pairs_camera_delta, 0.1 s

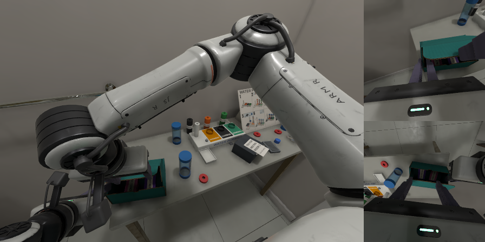R -143 167 360, -5 57 82, -99 9 -12, 80. L -268 231 419, -10 17 98, 99 -9 12, 14. Base. Camera 560, 0 -82 -58

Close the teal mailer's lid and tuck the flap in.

R: position x=+0 y=+0 z=+2 rotation rx=+0.1 ry=+0.0 rz=+0.1 | L: position x=-12 y=+0 z=-9 rotation rx=-1.0 ry=-1.4 rz=+0.2 | base forward=+0 left=+0 turn_left=+0.0
